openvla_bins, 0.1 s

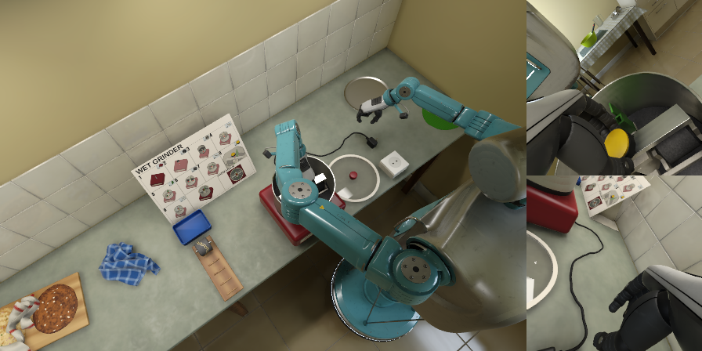R 427 -226 1369, 6 44 89, -98 -13 13, 20, tips 15 23 124, 15 71 126, 6 43 75. L 140 33 1167, 8 44 89, -57 -71 40, 33, tips 13 -23 124, 20 -72 125, 3 -70 124. Base. Camera 1289, -7 -44 -89

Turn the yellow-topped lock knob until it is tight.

128 128 128 128 128 128 52 128 128 128 128 128 128 128 128 128 127 128 128 128 132 138 48 128 128 128 128 128 128 128 128 128 128 128 128
